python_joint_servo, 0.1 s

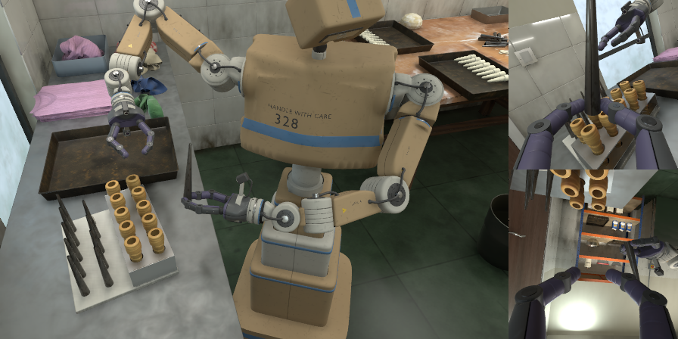R joints 44 128 -70 130 15 26 -5, 348 -406 289, 77 54 -33, -59 80 -7, 31, tips 0 -24 146, 0 23 146. L joints 55 -8 -56 64 -33 14 109, 411 -242 224, 2 -100 3, -94 -2 -34, 14, tips 0 15 146, 0 -16 146. Torso joints 494. Base. Camera 1025 70 863, -75 -19 -63, -24 97 0
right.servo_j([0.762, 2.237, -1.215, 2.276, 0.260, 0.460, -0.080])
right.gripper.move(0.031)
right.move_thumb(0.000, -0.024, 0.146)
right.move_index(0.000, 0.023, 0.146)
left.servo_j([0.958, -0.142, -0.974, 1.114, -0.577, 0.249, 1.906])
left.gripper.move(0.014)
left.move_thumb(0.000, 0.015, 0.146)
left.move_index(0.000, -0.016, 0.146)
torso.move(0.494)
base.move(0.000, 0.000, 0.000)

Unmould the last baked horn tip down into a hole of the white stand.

right.servo_j([0.708, 2.234, -1.007, 2.282, 0.161, 0.464, 0.018])
right.gripper.move(0.026)
right.move_thumb(0.000, -0.021, 0.146)
right.move_index(0.000, 0.021, 0.145)
left.servo_j([0.945, -0.153, -0.938, 1.066, -0.623, 0.300, 1.982])
left.gripper.move(0.000)
left.move_thumb(0.000, -0.002, 0.138)
left.move_index(0.000, 0.006, 0.137)
